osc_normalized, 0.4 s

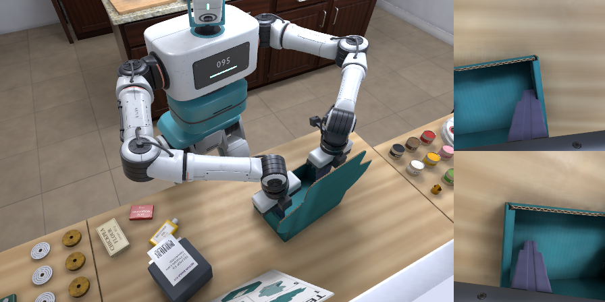R 519 -61 15, 3 22 -98, 5 97 22, 0. L 516 103 43, 2 1 -100, 2 100 1, 0. Base. Camera 802 -448 826, -54 37 -75, 58 82 -1

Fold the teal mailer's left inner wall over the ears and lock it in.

[0.000, 0.000, 0.000, 0.000, 0.000, 0.000, 1.00, -0.006, -0.002, -0.033, 0.000, 0.000, 0.000, 1.00, 0.000, 0.000, 0.000]
